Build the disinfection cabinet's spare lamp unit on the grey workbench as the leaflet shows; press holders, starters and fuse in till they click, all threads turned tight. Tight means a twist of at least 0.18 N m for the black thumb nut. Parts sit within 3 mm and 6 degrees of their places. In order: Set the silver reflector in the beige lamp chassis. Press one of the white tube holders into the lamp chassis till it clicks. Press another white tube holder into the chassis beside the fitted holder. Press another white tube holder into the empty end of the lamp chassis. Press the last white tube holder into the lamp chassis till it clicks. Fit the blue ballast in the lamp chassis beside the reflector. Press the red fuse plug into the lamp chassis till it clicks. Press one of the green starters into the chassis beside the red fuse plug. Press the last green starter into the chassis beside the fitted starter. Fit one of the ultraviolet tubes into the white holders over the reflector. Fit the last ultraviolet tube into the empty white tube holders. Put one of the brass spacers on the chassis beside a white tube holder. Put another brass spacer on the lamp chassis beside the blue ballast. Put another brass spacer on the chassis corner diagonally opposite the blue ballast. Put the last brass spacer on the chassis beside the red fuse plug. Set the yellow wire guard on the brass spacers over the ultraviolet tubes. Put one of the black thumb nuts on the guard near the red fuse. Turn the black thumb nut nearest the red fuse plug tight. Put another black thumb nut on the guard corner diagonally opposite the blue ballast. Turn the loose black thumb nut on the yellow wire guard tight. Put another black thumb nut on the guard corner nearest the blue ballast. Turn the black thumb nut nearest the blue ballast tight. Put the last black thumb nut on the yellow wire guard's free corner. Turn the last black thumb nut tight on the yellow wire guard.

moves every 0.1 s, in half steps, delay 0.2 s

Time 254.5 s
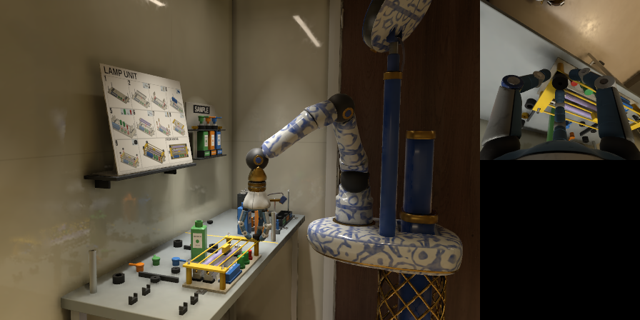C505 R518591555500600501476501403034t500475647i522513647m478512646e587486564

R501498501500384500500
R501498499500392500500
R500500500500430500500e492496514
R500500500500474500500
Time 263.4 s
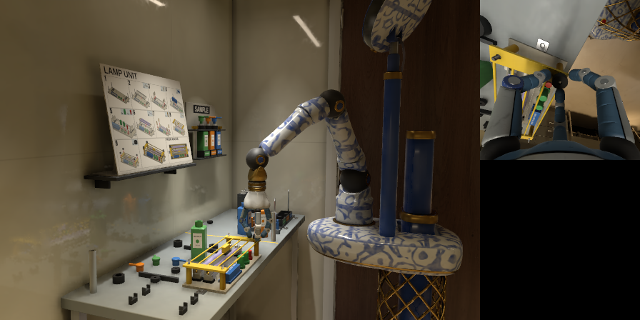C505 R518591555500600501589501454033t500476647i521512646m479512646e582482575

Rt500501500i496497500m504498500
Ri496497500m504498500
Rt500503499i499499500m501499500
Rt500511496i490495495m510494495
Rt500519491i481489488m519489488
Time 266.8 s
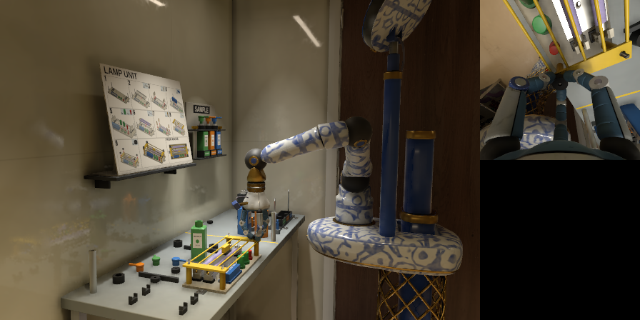C505 R517591555500600501481499598019t500483646i516506645m485512646e594505542

R503502503500530500500e503514492
R503502503500526500500t501520489i471498484m519475483
R503500503501520499500
R503502503501512499500t501520489i471499484
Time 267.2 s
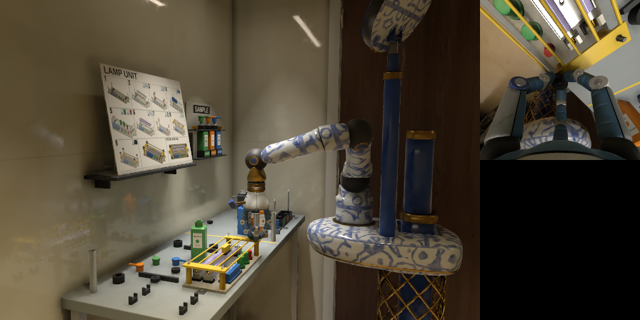C505 R517591555500600501504499600019t500483646i515506645m485511646e595507541

hold
R504500501500502500500
Rt501520489i470500484m518474482
R503502503500504500500
R503502503500526500500t501520489i470501484m518473482
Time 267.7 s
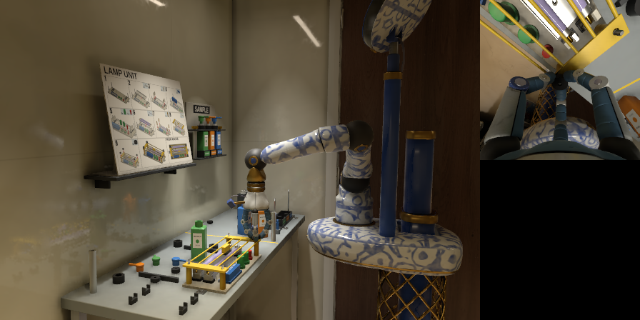C505 R517591555500600501511499599019t500483646i516506645m485511646e595509540

R503502503500546500500
R504502501501548499500
R504502501501540499500e503518489
R504502501500534500500t501520489i470502484m518473482
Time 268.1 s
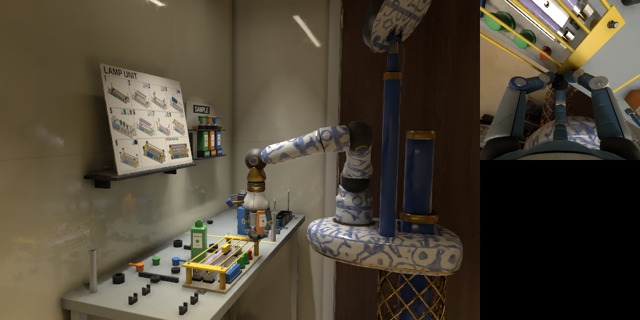C505 R517591555500600501527499596019t500483646i515506645m484511646e595509540

R504502501500532500500
R504502501500526500500
R503502500501522499500
hold
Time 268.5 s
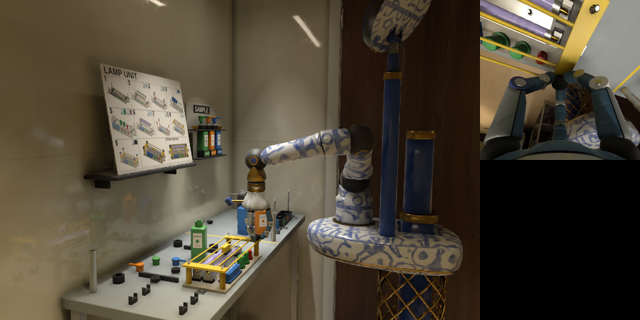C505 R517591555500600501550499587019t500483646i515506645m484510646e595512538

hold
R504500501500504500500
hold
hold
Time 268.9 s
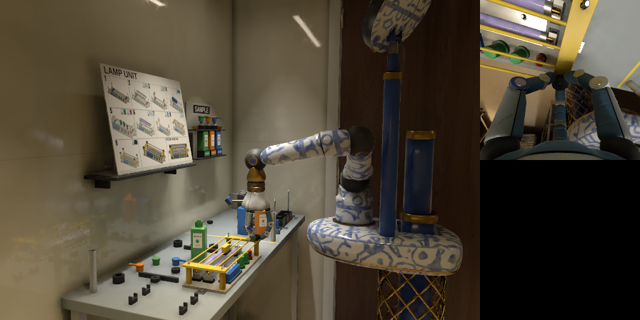C505 R517591555500600501558499582019t500484646i515507645m484510646e595513538

R503500500500512500500t501522488i468501483m523471478
R503500500500526500500t501523487i467500481m524471476
R503500500500536500500t501523487m523471477e499514493
R503500500501540499500t501523487i467500481
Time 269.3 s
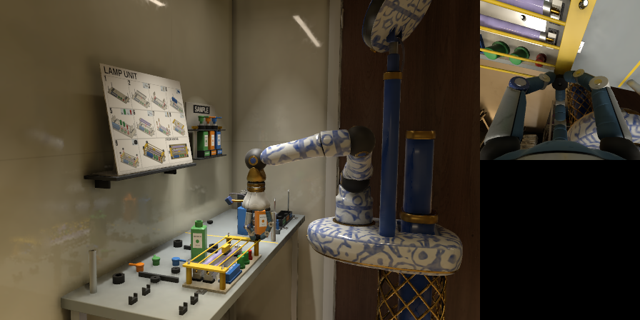C505 R517591555500600501560499580019t500484646i515507645m484510646e595513538

R503498500501540499500
R503498500500538500500
R503498500500536500500t501523487i466502481m523469477
R503498500500532500500
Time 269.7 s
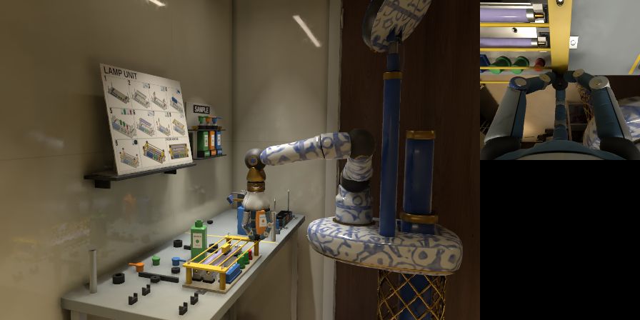C505 R517591555500600501579499562019t500484646i515506645m484511646e595515536

R503498500499528499500e500512494
R503498500499524499500t501523487i465504481m521466476
R503498500500516500500
Rt501523487
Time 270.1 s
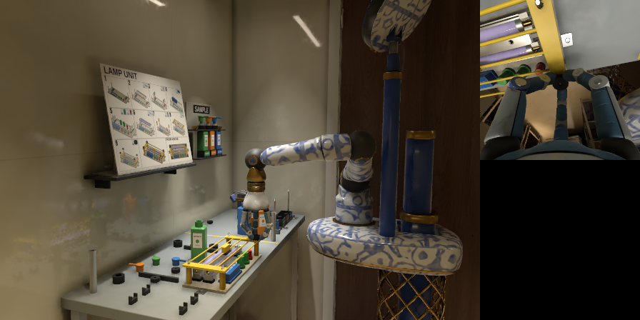C505 R517591555500600501590500544019t500484646i516504645m486513646e596517536

Rt501523487
Rt501523487
Rt501518491i472502486m519472482
Rt500506497i491499497m507492496
Rt500499500i500501500m499500500
Rt500499500i501502500m498500500
Rt500499500i500503500m497500500
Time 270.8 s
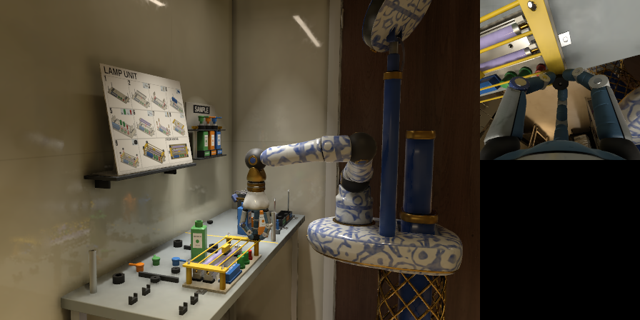C505 R517591555500600500592500538020t500483646i518503645m486514646e596518535

Rt500498500i500503500m497500500
Rt500494499i503506500m494502500
Rt500491499i506508500m493501500
Rt500493500i505509501m494500501
Ri503505501m496499501
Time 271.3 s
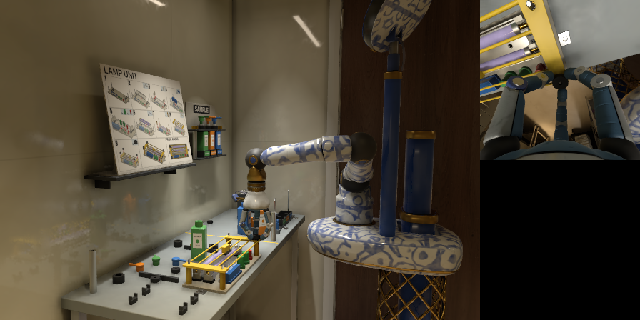C505 R518591555500600501593500538027t500479646i520506646m483515646e596518535

R500498500i500502501m498499501
R500496500m499499500
R500492500i499500500
R500484500
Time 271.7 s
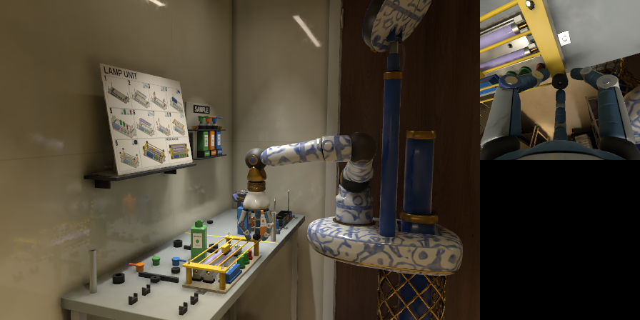C505 R518591555500600501593500537040t500472646i525513647m476515647e596518535

R500474503500498500500
R496464513503492500500
R490460530504482501500
R482466555507464504500
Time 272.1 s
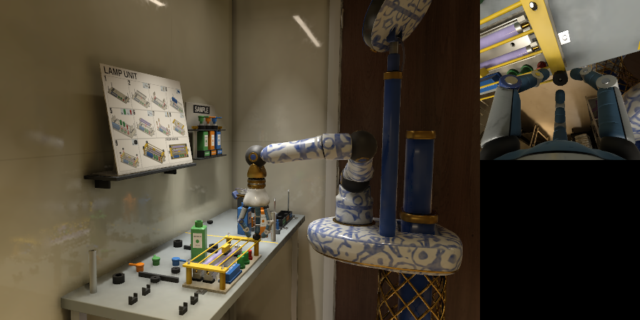C505 R518588555500600501593500538039t500472646i524513647m476514647e596516536

R472476579510448504500
R465482598514434506500e468478524
R462484606517428506500e466478526
R462484609521426504500
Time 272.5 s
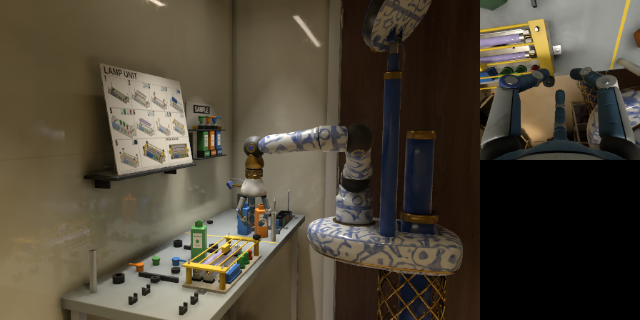C505 R514581566497600505581499559039t500472646i524513647m476514647e593511540

R459486609523424503500
R458488608525424500500
R456490606527424496500
R454494606528426494500e453486538
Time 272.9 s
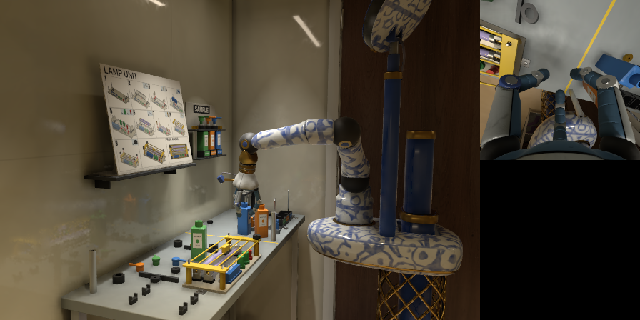C505 R506578589490598515540490591039t500472646i524513647m476514647e585505546

R452500608528428491500
R452508608528430489500
R451514606527434484500
R449522602524438482500
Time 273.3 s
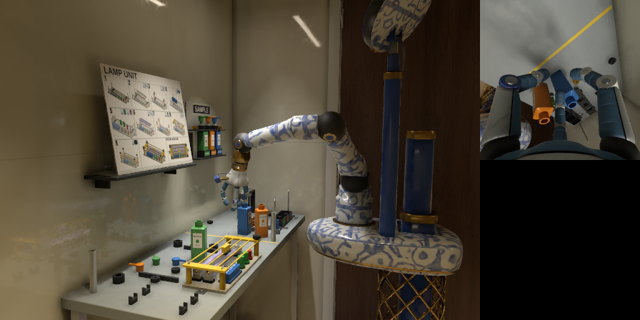C505 R496576611484595527487471595039t500472646i524513647m476514647e575501555

R449530602523440480500
R449534602521444479500
R449538602520448477500e429532565
R451542598517450477500e431540567
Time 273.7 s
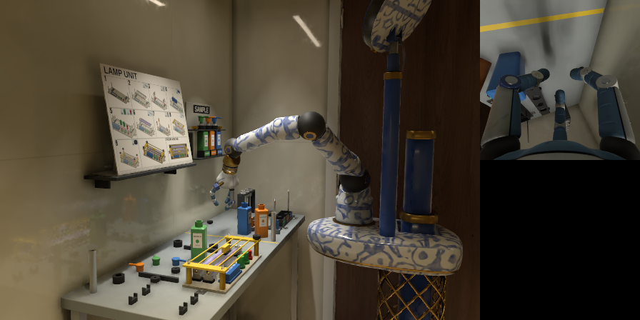C505 R486581634483592536442462572039t500472646i524513647m476514647e562501568

R452546593514452477500
R459544581511460480500
R465542567510468484500
R476540544507478490500
